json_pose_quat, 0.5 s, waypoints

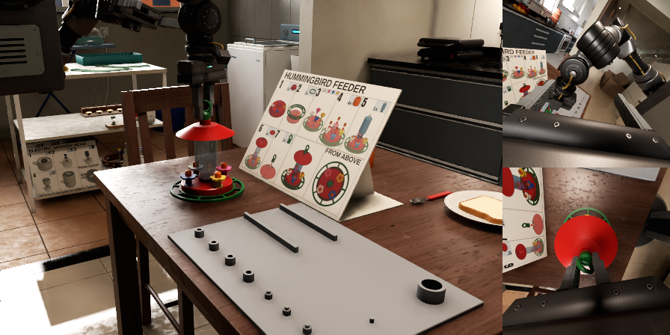R 490 -5 196, 1 1 -100, -97 -24 -1, 23. L 442 98 411, 11 -99 -7, -92 -13 36, 110. Base. Camera -110 -943 422, 59 75 -31, 78 -62 0
{"right": {"position": [0.490, -0.005, 0.196], "rotation": [0.006, -0.787, 0.617, -0.004], "gripper": 0.023}, "left": {"position": [0.442, 0.098, 0.411], "rotation": [0.540, 0.625, -0.379, 0.417], "gripper": 0.110}, "base": [0.000, 0.000, 0.000]}

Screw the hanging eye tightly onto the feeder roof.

{"right": {"position": [0.488, -0.008, 0.188], "rotation": [0.002, -0.688, 0.726, -0.001], "gripper": 0.000}, "left": {"position": [0.444, 0.097, 0.411]}}
